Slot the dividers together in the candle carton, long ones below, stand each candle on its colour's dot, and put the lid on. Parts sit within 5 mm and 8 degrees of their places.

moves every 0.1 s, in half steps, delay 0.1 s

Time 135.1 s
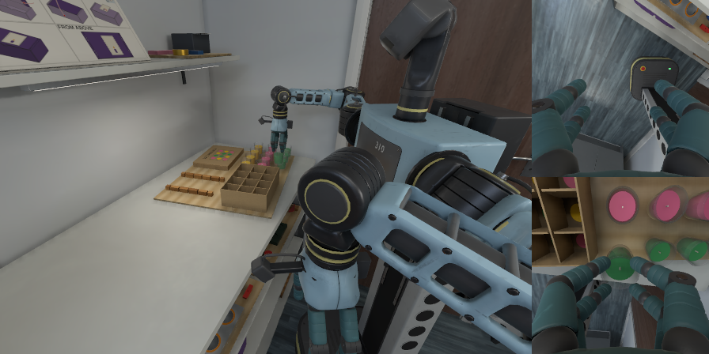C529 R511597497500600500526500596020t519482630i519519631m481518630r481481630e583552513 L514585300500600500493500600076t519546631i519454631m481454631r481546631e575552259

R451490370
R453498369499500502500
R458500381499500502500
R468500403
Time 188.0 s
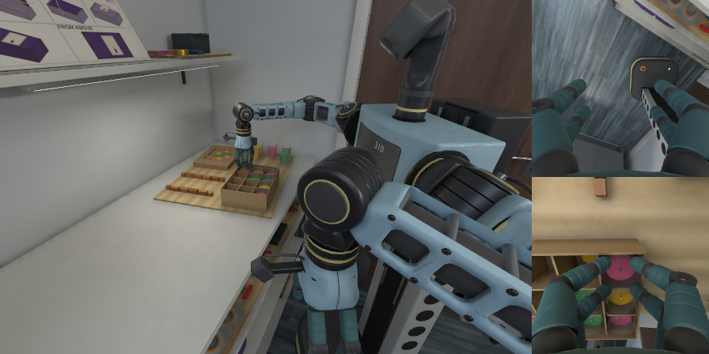C529 R476614487500600500526500597020t519482630i519519630m481519630r481481630e548561511 L514585300500600500493500600076t519546631i519454631m481454631r481546631e575552259

Rt500494502i500506502m500505501r500495501
Rt500497501i500504501
Ri500502500m500502500r500499500
hold
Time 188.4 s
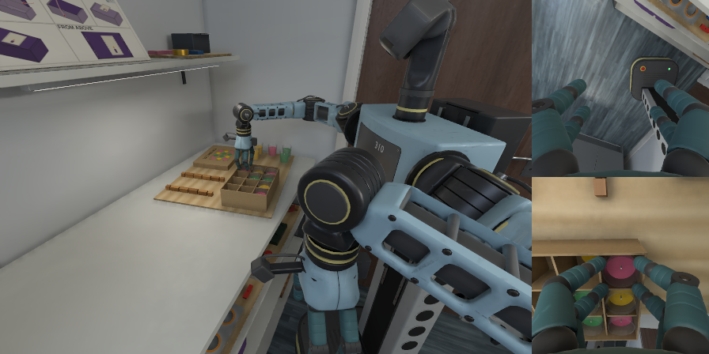C529 R475614487500600500526500597031t518476631i519523631m481523631r481476631e548561511 L514585300500600500493500600076t519546631i519454631m481454631r481546631e575552259

hold
R502484500
R503470505
R508464533
R514468566t500495500i500506500m500506500r500494500
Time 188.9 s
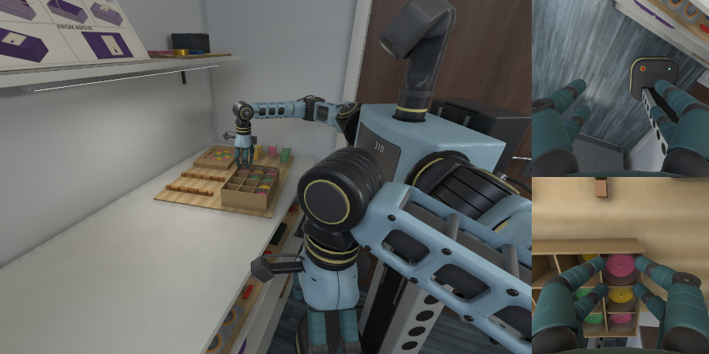C529 R476611488500600500526500597031t518476631i519524631m481524631r481476631e549560511 L514585300500600500493500600076t519546631i519454631m481454631r481546631e575552259

R520482606t500494500
R524492632m500506500r500494500
R526500648i500503500
R528504654500500500500
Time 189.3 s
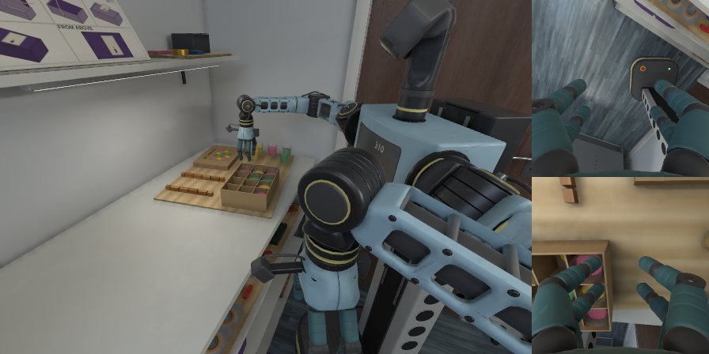C529 R478609506500600500526500597043t518470631i519529631m481529631r481471631e554556513 L514585300500600500493500600076t519546631i519454631m481454631r481546631e575552259

R528504654
R528506654
R528504646
R525504634
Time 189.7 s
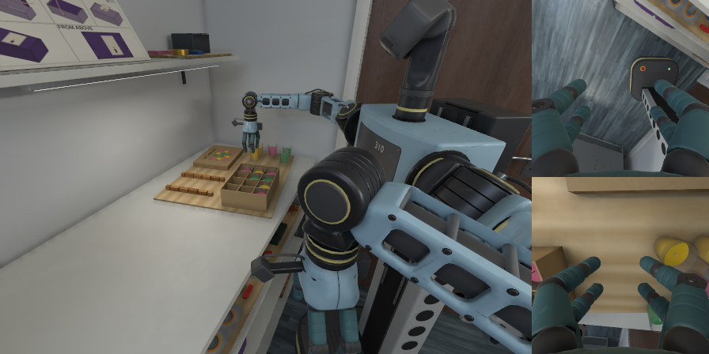C529 R482610530500600499526501597043t518470631i519530631m481530631r481470631e556555513 L514585300500600500493500600076t519546631i519454631m481454631r481546631e575552259

R522502606
R515502577
R511502545
R505500521
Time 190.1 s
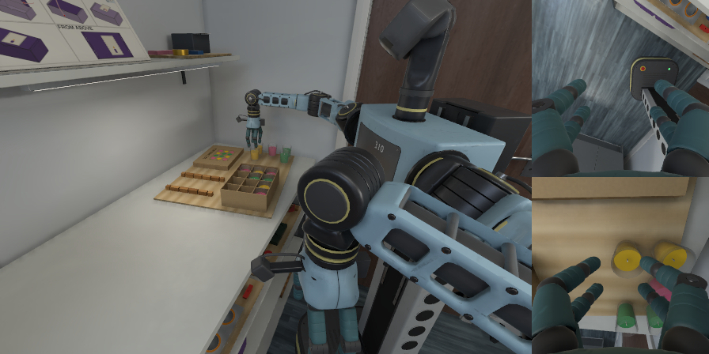C529 R484610544500600499526501597043t518470631i519530631m481530631r481470631e554557513 L514585300500600500493500600076t519546631i519454631m481454631r481546631e575552259

hold
hold
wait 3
R501498498
hold
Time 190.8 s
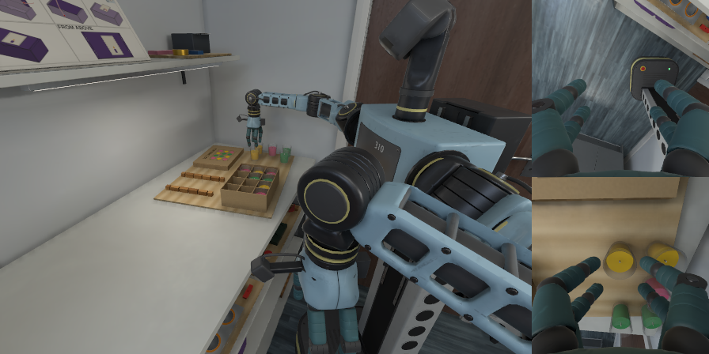C529 R484610545500600500526500597043t518470631i519530631m481530631r481470631e553557513 L514585300500600500493500600076t519546631i519454631m481454631r481546631e575552259

hold
R501510498
R501522498
R501532498
R501534498
R501526498
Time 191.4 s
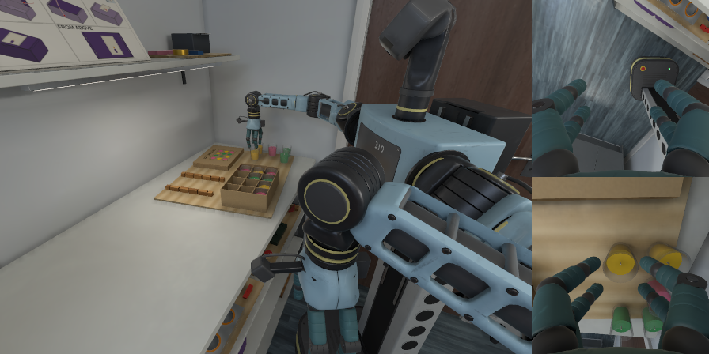C529 R484614545500600500526500597043t518470631i519530631m481530631r481470631e553558512 L514585300500600500493500600076t519546631i519454631m481454631r481546631e575552259

hold
hold
Rt500506500i500495500m500495500r500505500
hold
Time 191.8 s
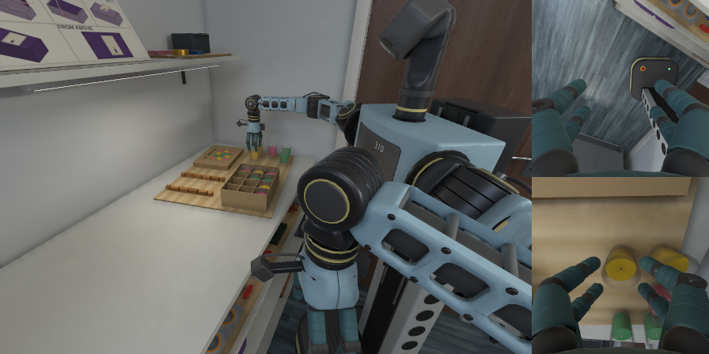C529 R484616545500600500526500597043t518470631i519530631m481530631r481470631e553558512 L514585300500600500493500600076t519546631i519454631m481454631r481546631e575552259

Rt500506500m500495500r500505500
Rt500506500i500495500m500495500r500505500
Rt500506500i500495500m500495500r500505500
Rt500501500m500499500r500505500
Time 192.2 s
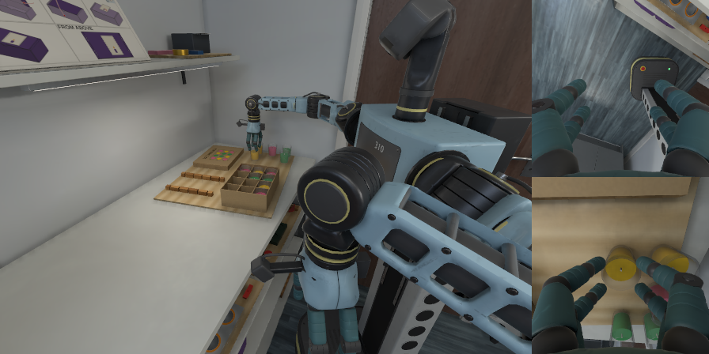C529 R484616545500600500526500597031t518477632i519525631m481525631r481476631e553558513 L514585300500600500493500600076t519546631i519454631m481454631r481546631e575552259

Rt500502499i500499500m500499500r500501500
Rt500508497i500491497m500490497r500509497
Rr500508497
Rr500508497
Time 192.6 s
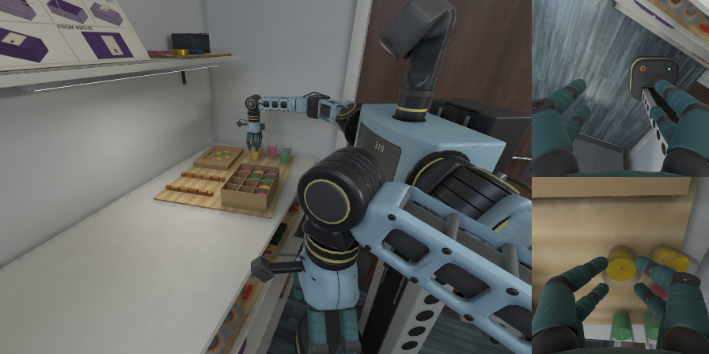C529 R484616545500600500526500597023t519482630i519521630m481522631r481480630e553558512 L514585300500600500493500600076t519546631i519454631m481454631r481546631e575552259

Ri500493498m500492498r500507498
Rt500505499i500493498m500492498r500507498
Rt500506499i500492498m500490498r500508498
Rt500506498i500490497m500489497r500510497
Rt500507498i500489497m500488497r500511497
R502500500t500508497i500487496m500486495r500512496
R502486500i500486495m500485495r500513495
R502468500t499509497i500485495m500484495r500515495
R502438500t499510496i500484494m500483494r500516494
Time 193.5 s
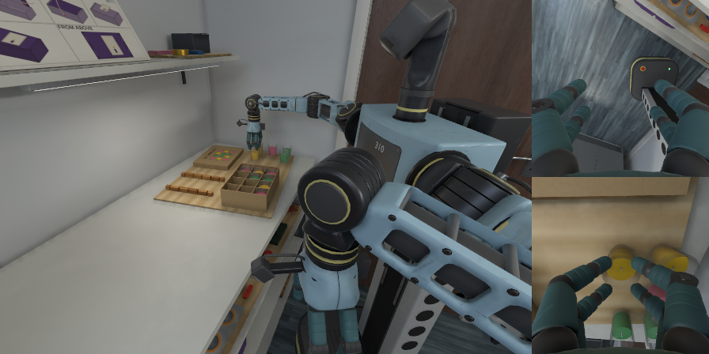C529 R484615545500600500526500597020t519483630i519520630m481520630r481482630e553558513 L514585300500600500493500600076t519546631i519454631m481454631r481546631e575552259

R501410498t499511496i500483494m500482493r500517493
R503394487t499512495i500481493m500480492r500518492
R501392469i500480492m500479492r500520492
R497418431t499513495i500479492m500478491r500521491
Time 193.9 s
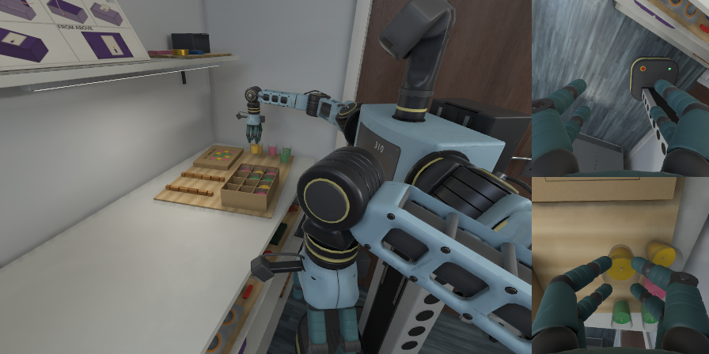C529 R484603544500600500526500597020t519483630i519519630m481520630r481482630e553556513 L514585300500600500493500600076t519546631i519454631m481454631r481546631e575552259

R494448392t499514494i500478491m500477490r500522490
R493476362
R493492345
R493500339
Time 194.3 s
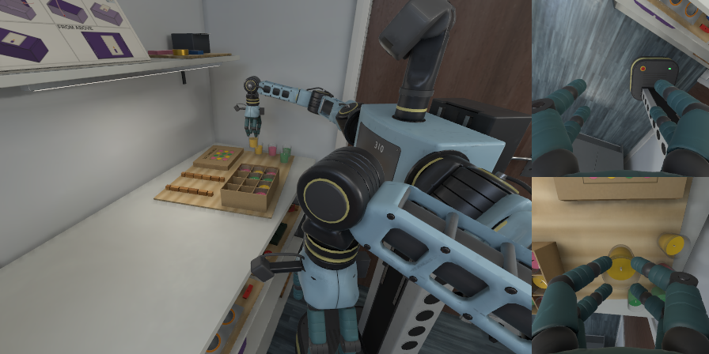C529 R483594529499600501526499597020t519483630i519519630m481520630r481482630e557553513 L514585300500600500493500600076t519546631i519454631m481454631r481546631e575552259

R493502337
R493502337
R493502337
R493502337
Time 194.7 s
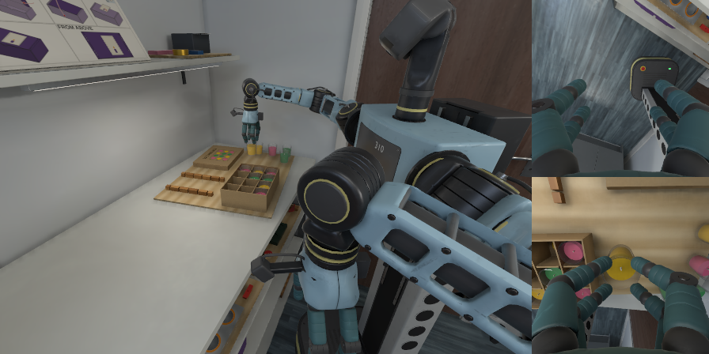C529 R481594504500600501526499597020t519483630i519519630m481520630r481482630e555554513 L514585300500600500493500600076t519546631i519454631m481454631r481546631e575552259

R493500337e441528486
R493500337
R492500335
R493500337
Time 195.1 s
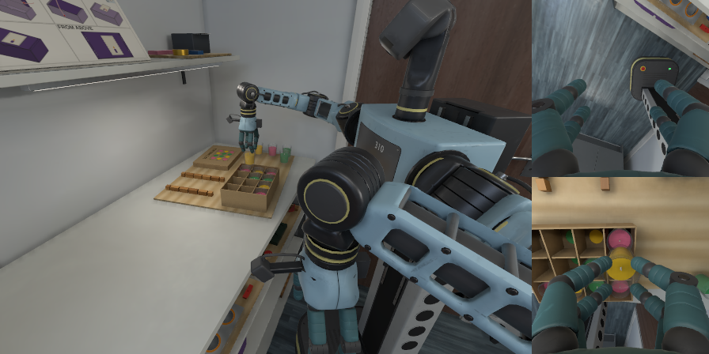C529 R480594480500600501526499597020t519483630i519519630m481520630r481482630e546559510 L514585300500600500493500600076t519546631i519454631m481454631r481546631e575552259

R491500337
R493500345e407520449
R494500359e415500449
R497500387e434486459
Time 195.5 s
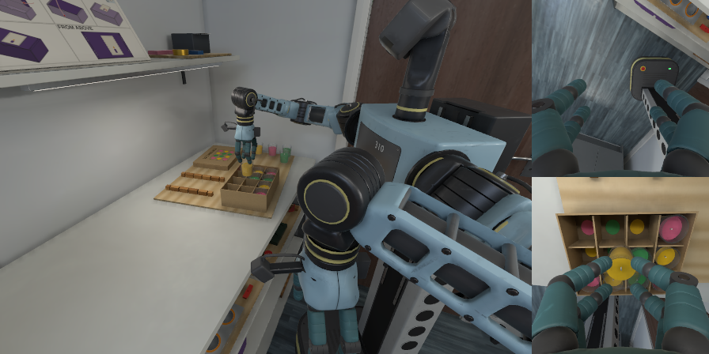C529 R479595455500600501526499597020t519483630i519519630m481520630r481482630e531564502 L514585300500600500493500600076t519546631i519454631m481454631r481546631e575552259

R498498418e453488468
R501498452e472492480
Re487496491
hold
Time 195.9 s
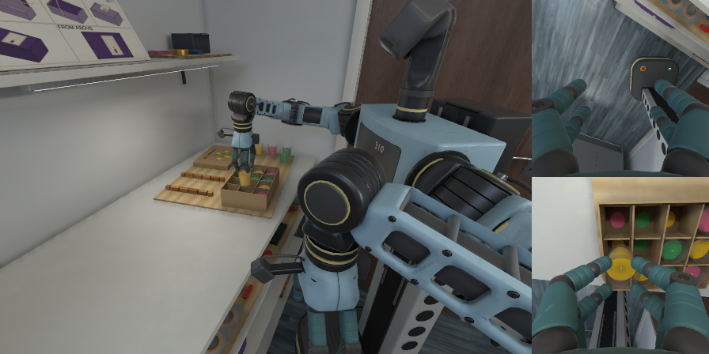C529 R478595442500600501526499597020t519483630i519519630m481520630r481482630e525562498 L514585300500600500493500600076t519546631i519454631m481454631r481546631e575552259

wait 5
R502500501
hold
hold
R502514501
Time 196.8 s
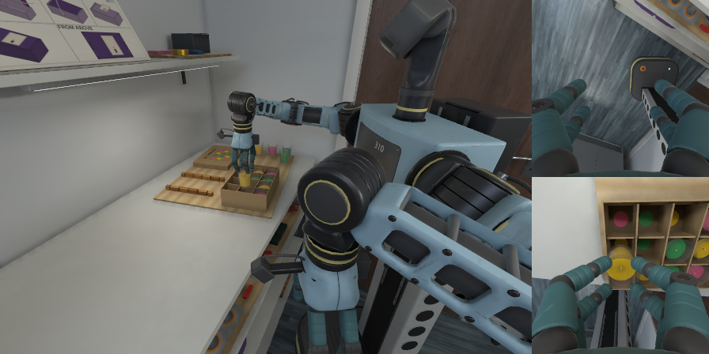C529 R478595442500600500526500597020t519483630i519519630m481520630r481482630e525562498 L514585300500600500493500600076t519546631i519454631m481454631r481546631e575552259

R502530501
R502552501
R502566501
R502572501
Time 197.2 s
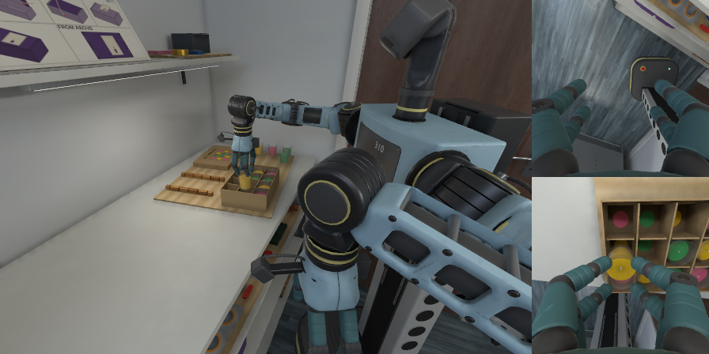C529 R478600442500600500526500597020t519483630i519519630m481520630r481482630e527564499 L514585300500600500493500600076t519546631i519454631m481454631r481546631e575552259

R502572501
R502560501
R502546501
R502528500t499509497i500483494m500483494r500516494
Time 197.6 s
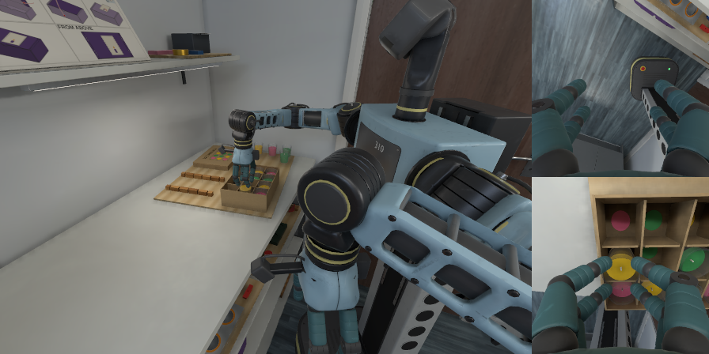C529 R478611442500600500526500597020t519483630i519519630m481520630r481482630e528567499 L514585300500600500493500600076t519546631i519454631m481454631r481546631e575552259

Rt499500500i500495499m500494499r500504499
R502504500t499494501i500503501m500502500r500496501
Rt499493501i500505501m500504501r500494501
Rt499493501m500505501r500494501
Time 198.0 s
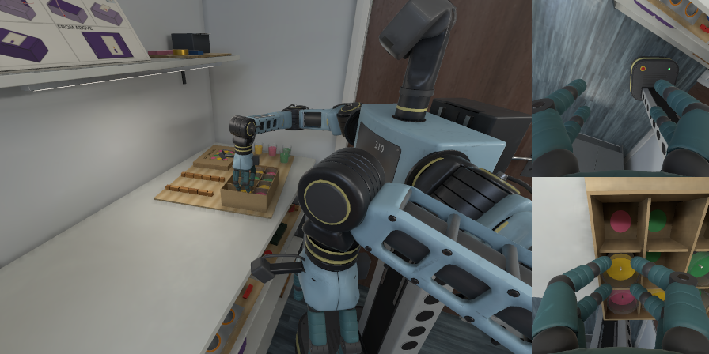C529 R478614442500600500526500597023t519481630i519520630m481520631r481481631e528567499 L514585300500600500493500600076t519546631i519454631m481454631r481546631e575552259

Rm500503501
Ri500501500m500501500
Rt500497501
Rr500496500
Rt500496501
